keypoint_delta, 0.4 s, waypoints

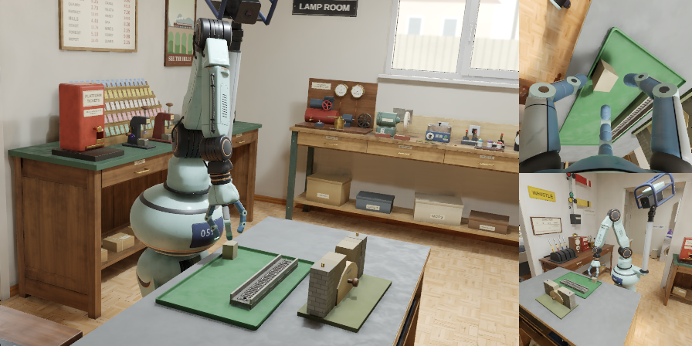R -59 533 1535, 20 98 -7, 89 -21 -40, 62, tips 0 -39 147, 34 19 147, -33 20 147. Base. Camera 615, 1 22 98, 100 -6 0

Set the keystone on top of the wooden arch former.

R502508501487499498500503504t500500500i500500500m500500500 B500500500
